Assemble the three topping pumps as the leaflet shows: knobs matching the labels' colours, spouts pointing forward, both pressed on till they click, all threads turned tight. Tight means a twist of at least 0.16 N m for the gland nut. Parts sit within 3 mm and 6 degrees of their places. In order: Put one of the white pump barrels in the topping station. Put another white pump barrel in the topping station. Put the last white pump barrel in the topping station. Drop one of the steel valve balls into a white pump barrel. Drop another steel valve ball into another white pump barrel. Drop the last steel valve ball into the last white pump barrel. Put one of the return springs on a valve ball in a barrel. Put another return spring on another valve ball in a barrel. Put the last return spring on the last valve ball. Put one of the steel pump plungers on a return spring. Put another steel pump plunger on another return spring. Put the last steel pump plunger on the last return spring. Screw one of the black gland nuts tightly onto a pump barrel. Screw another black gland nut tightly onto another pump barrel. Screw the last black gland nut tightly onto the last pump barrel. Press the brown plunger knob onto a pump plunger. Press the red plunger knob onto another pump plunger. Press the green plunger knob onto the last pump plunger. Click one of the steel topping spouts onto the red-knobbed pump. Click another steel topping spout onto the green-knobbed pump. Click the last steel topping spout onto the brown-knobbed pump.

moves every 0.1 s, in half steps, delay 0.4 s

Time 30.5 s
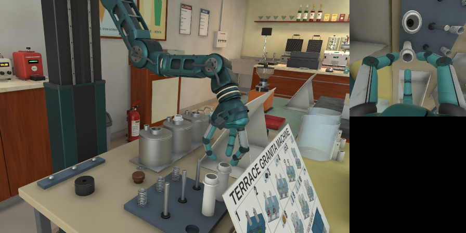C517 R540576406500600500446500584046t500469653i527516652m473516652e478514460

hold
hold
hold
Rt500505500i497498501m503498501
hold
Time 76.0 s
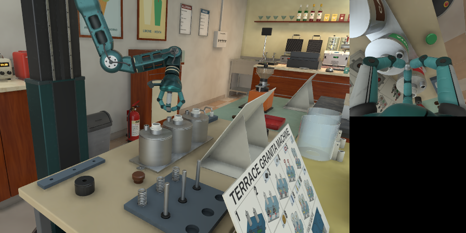C517 R502576509499600500510501600013t500485635i513507635m488507635e437526515

R568508537
R538518521
R511522505
R497516497
hold
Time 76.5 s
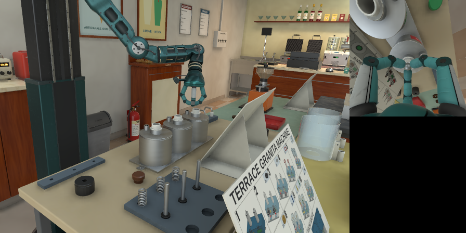C517 R526573523499600499505501600013t500485635i513507635m488507635e462512524

R498502499501500498500
Rt500503499i495496496m505496497
Rt500502499i496497497m504497498
R500498500t500501500i499499499m501499499
R500496500t500499500i501500500m499500500
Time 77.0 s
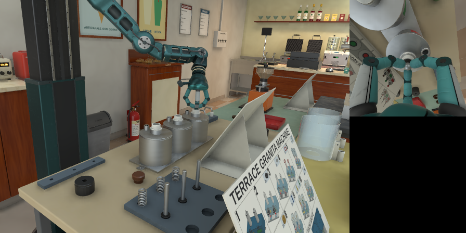C517 R529576525500600500505500600013t500485635i513507635m488507635e467506526

Rm499501500
R500494500t500498500i501501500m498501500
R500476500t500497499i502501499m498501499
R500462500t500495500i505503500m496502500
R498472499m496502500
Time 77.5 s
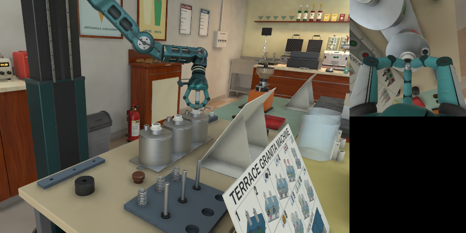C517 R529576525500600500505500600015t500484636i514508636m487508636e467507526

Rt500497501m496502501
Ri502501501
hold
hold
hold
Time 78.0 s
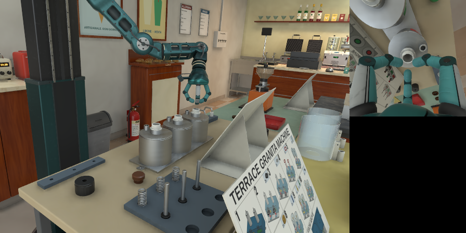C517 R529570525501600500505500600025t500479636i518510636m483510635e466507526

hold
Rt500499501m499500501
Rt500492507i506504507m493504507
Rt500475515i523513516m477513516
Rt500453517i538522517m462522517
Rt500452510i545526509m455526509
Rt500464502i531518502m469518502
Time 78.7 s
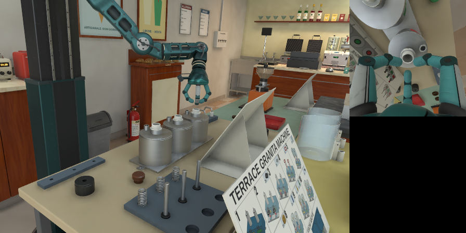C517 R529570525500600500505500600028t500478637i519511636m481511637e466507526

Rt500481497i519511497m481511497
hold
Ri504502499m496502499
hold
hold
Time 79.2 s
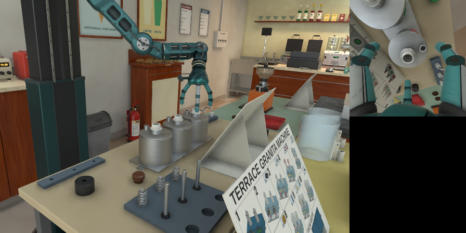C517 R529570525500600500505500600140t500421654i568539654m432539654e466507526

R494486471500494500500t500506500i497498500m503498500
R488476442500488500500t500513500i492495500m508495500
R480484417502484501500t500512500i490494500m510494500
R476496403500482500500t500509500i490494500m510494500
R474504397500482500500t500505500i490494500m510494500
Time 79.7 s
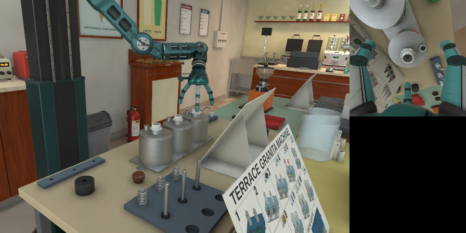C517 R529570525500600500504500600148t500416652i573542652m427542652e466507526

R476504397500482500500t500504500i490494500m510494500
R476506397498482499500t500505500i490494500m510494500
R475506399498482499500t500506500i490494500m510494500
R476504397500482500500t500507500i490494500m510494500
R476504397500482500500t500508500i490494500m510494500
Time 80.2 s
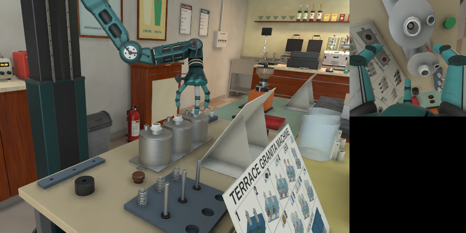C517 R523568501500600501489499599119t500432653i558534653m442534653e457516515

R474506397498482499500t500508500i490494500m510494500
R476504397498482499500t500509500i490494500m510494500
R475504399498482499500t500509500i490494500m510494500
R475504399498482499500t500509500i489494500m511494500
R475508399498482499500t500511500i489494500m511494500
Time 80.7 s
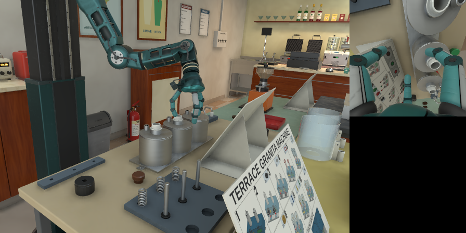C517 R517569473500600501472499596090t500442653i544525653m456525653e449521504

R475514399500482500500t500512500i494496500m509495500
R479534406500482500500t500512500i495497500m505497500
R481556422499482498500t500512500i496498500m503498500
R487574444499482498500t500502499i496498499m503498499
R491580466498484499500t500504498i492495497m508496497
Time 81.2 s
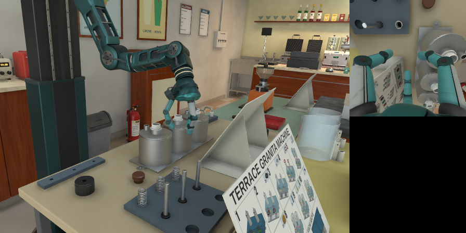C517 R511571445500600500456500590057t500456653i528516653m471516653e445521493

R496572486498488499500t500504500i499500500m501500500
R499556496499490498500t500503500i498499500m502499500
R500532500t500505500i496498499m504498499
Rt500502501i502501501m498501501
Ri503502501m497502501
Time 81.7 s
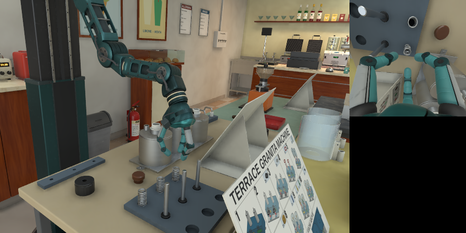C517 R507588428499600501442499581038t500468651i521512651m479512651e445517483

hold
R499504502
R502524501
R502542499
R502538501
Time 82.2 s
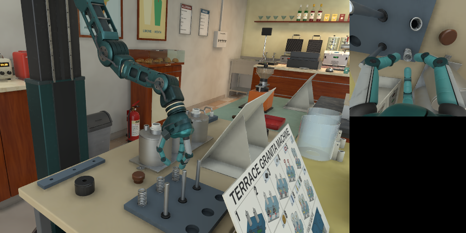C517 R507593428500600500439500579037t500472653i522513652m478513652e446516481

R500524500
R500510500500500500500
hold
hold
hold
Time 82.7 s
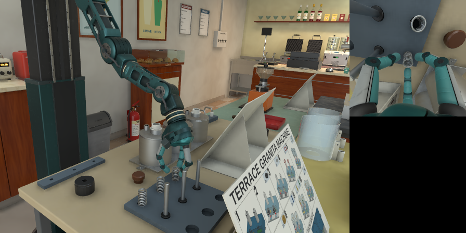C517 R507601428500600500439500579038t500472653i524514653m477514653e449514479

Rt500504500i497498500m502499500
Rt500506500i495497500m504497500
Rt500506500
Rt500506500i495497500m505497500
Rt500506500i495497500m505497500
Rt500506500i495497500
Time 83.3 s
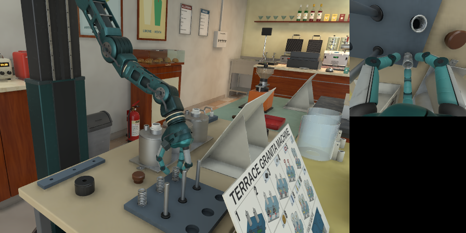C517 R507601428500600500439500579038t500473653i523514653m477513653e450513478

Rt500506500i495497500m505497500
Rt500503498i496498498m503498498
Rt500508496i490494495m509495495
R499502502t500513493i484491490m515491491
R500496500t500514493i483490490m517490491
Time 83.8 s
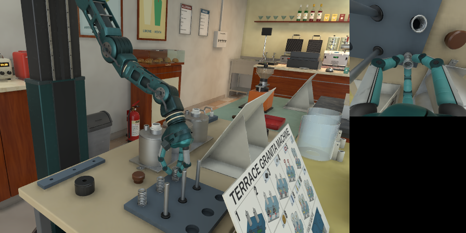C517 R507601428500600500439500579022t500482653i517510653m483510653e450513478

R500472500m516491491
R500442500
R496422507t500509496i488493494m511494495
R491412518t500511495i487492493m513493494
R484414533t500512494i485491491m514492492
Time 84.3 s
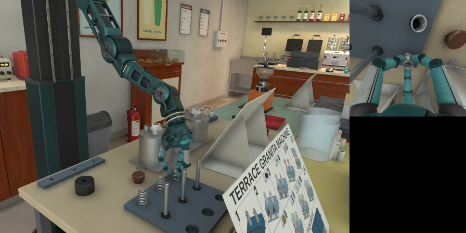C517 R507601428500600500439500579018t500484653i515509652m484509652e450513479

R479422544t500513494i483490491m516491491
R473434557
R466442565
R462450572
R461456576
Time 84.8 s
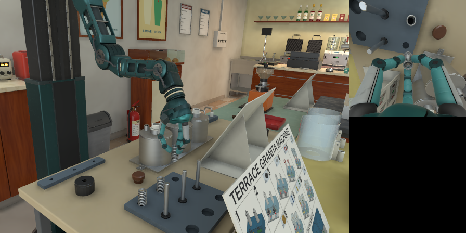C517 R505581432501600500439501579019t500484652i515509652m484509652e441521486

R462462579
R463466577
R465480569
R471494558
R484510535
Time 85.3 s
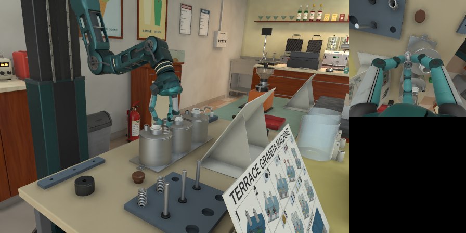C517 R496566449501600499439501579018t500484652i515509653m484509652e431527497

R494520513t500511495i486492492m513492493
R499518502t500510495i487493493m512493494
R501508498t500509496i488493494m511494495
hold
hold
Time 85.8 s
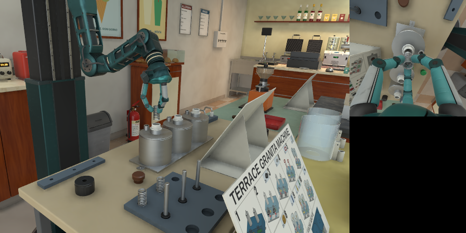C517 R488561466501600500439501579018t500484652i515509653m484509652e421530505

hold
R501502498
R501504498
R501508498
R500510500
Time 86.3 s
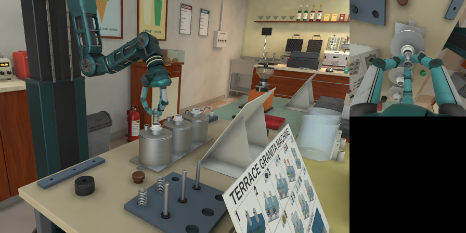C517 R487564466500600500439500579019t500483653i515509653m484509652e421530506

R500512500
R500512500
R500512500
R500510500
R500510500
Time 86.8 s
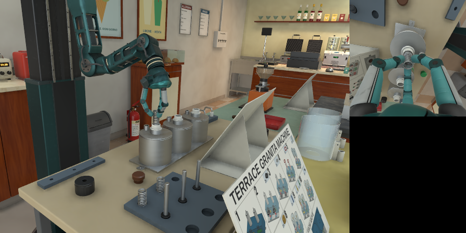C517 R487565465500600500439500579019t500483653i515509653m484509652e420530506

R500512500
R500512500
R500512500
R500510500
R498510499
